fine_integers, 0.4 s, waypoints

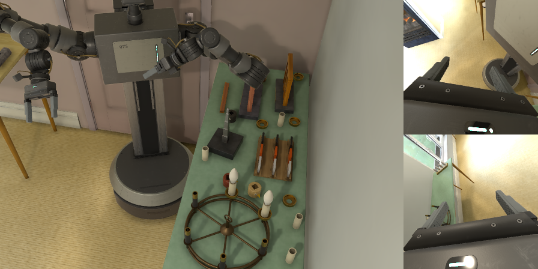R 514 -375 421, 82 -4 -58, -33 -86 -40, 110. L 307 45 403, -23 -73 -64, -72 57 -39, 94. Base. Camera 1646 -3 1467, -67 13 -73, 17 98 1
51425,-37452,42139,-25143,7300,-13183,11000,30692,4510,40304,8777,-22906,8933,9404,0,0,0

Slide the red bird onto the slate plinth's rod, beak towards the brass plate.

51457,-37350,42162,-25152,7298,-13192,11000,39174,13798,31746,12279,-21312,9001,6414,-1,0,-1
